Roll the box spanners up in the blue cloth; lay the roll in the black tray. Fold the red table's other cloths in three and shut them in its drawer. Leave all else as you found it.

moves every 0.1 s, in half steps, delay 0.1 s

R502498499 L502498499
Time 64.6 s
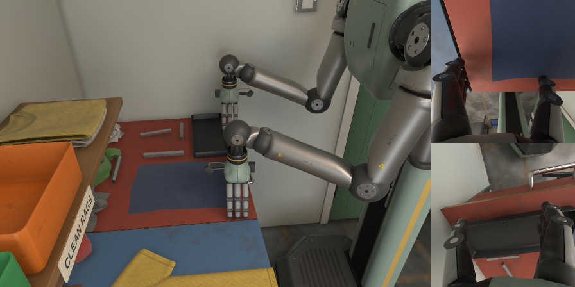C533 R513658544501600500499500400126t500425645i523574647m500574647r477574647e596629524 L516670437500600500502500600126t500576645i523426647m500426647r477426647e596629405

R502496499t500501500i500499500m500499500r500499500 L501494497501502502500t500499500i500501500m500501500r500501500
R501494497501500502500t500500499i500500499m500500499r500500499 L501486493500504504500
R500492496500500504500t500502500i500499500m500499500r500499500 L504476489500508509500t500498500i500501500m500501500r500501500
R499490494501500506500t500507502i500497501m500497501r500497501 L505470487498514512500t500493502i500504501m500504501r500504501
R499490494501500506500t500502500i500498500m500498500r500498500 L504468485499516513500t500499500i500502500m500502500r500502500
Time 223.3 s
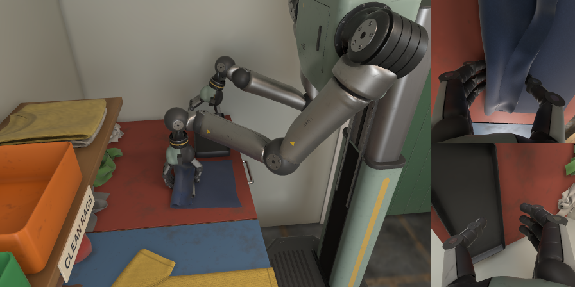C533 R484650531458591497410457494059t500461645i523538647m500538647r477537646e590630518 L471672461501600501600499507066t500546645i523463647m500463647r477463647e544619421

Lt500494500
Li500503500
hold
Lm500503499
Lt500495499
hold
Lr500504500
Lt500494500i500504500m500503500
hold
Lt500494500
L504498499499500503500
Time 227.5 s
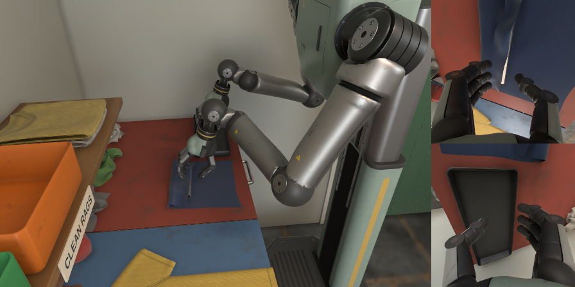C533 R494653518470595498406470485050t500466645i523534647m500534647r477534647e593628538 L483659454470595498595530509041t500530645i523472647m500472647r477472647e545620391

R525510443501492489500i500498500m500499500r500499500 L543496465503490489500t500494499i500504499m500504499r500503499
R525510441501492489500t500507499i500496499m500496499r500496499 L545502464503490489500t500498500i500502500m500502500r500502500
R525510441501492489500t500501500i500498500m500498500r500499500 L547504463503490489500t500496500i500503500m500503500r500503500
R525510443503492489500t500503500i500495500m500495500r500496500 L547504463503490489500t500500501i500501500m500501500r500500501
R525512443503494489500t500503500m500495500r500496500 L546506466504490488500t500499500e532506470
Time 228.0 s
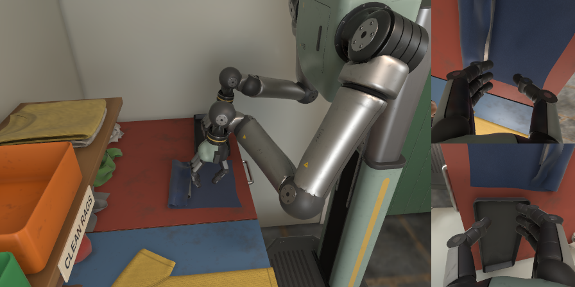C533 R500656504478598498405479478043t500469645i523530647m500530647r477531646e589628543 L494659445479598498596521517034t500526644i523475647m500475647r477474646e548619382

R525518448502494487500t500504500i500495500m500495500r500495500 L545508470503488489500t500494498i500504499m500503499r500503499e539508477
R523522450500492487500t500504500m500496500r500495500 L546512474503490489500t500499500i500500501m500499500r500501500e534506480
R523526456500494487500t500504500i500496500m500496500r500496500 L542516480503492489500t500496499i500502500m500502500r500503499
R522528463501494485500t500501500i500499500m500499500r500500501 L539522485502492487500t500501501m500500501r500501500
R518528471500496487500t500505499i500497499m500497499r500498500 L535522491502494487500e531512504
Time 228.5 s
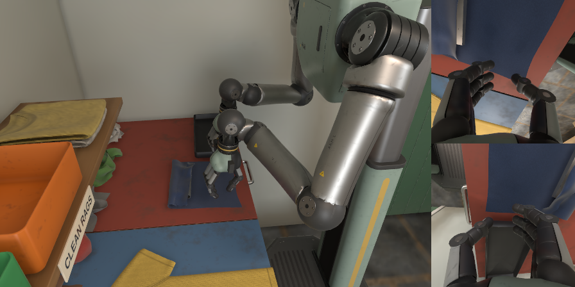C533 R506662491490600500404491472032t500474645i523524647m500524647r477525646e583629541 L506663438490599500596510527030t500524644i523477647m500476646r477476646e557621375

R515526476499498492500t500501500i500499500m500499500r500499500 L530520494501494489500t500496499i500503499m500502499r500503499e527512506
R511518484500498494500 L520512498t500500501i500501500m500502500r500500501
R504508494t500506498i500496499m500496499r500496499 L510504499499500498500t500498500r500501500
Rt500500501i500499500m500499500r500499500 Lt500494499i500503500m500504500r500503500
Rt500502500i500499500m500499500r500498500 Lt500499500i500499500m500501500r500501500
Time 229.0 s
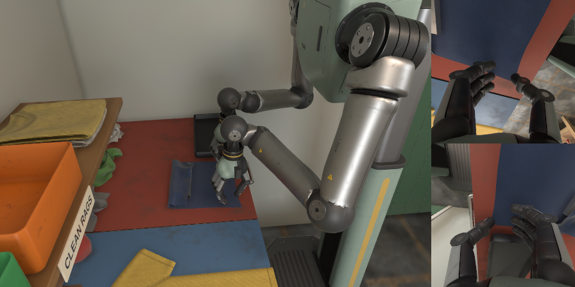C533 R509667486497600500405497470026t500477644i523522646m500521646r477523646e582630536 L511666437496600500595503530027t500523645i523478646m500478647r477477646e562623375

R503498501t500507498i500496499m500496499r500496499 Lt500502500i500499500
Rt500501500i500500501m500500501r500499500 Lm500499500
Rt500498501m500501501 Lt500503501m500499500
L501500502
Ri500501500
